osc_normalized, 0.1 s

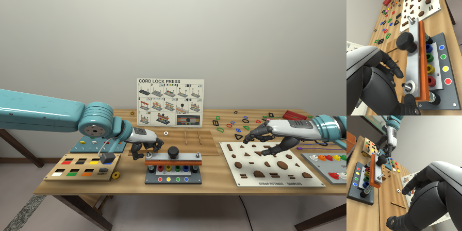R 441 -264 204, 16 34 -93, 39 84 37, 32, tips 15 14 124, 15 79 125, 6 44 74. L 469 92 125, 1 1 -100, -49 87 0, 22, tips 17 -21 107, 17 -72 108, 6 -44 66. Base. Head 0 35. Camera 199 0 496, 81 0 -58, 0 -100 0

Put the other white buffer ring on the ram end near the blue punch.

[0.000, 0.000, 0.000, 0.000, 0.000, 0.000, 0.34, 0.000, 0.000, 0.000, 0.000, 0.000, 0.000, 0.000, 0.000, 0.000, 0.038, -0.001, 0.017, 0.001, 0.001, 0.055, 0.53, 0.000, 0.000, 0.000, 0.000, 0.000, 0.000, 0.000, 0.005, 0.021, 0.000, 0.000, 0.000, 0.000, 0.000]
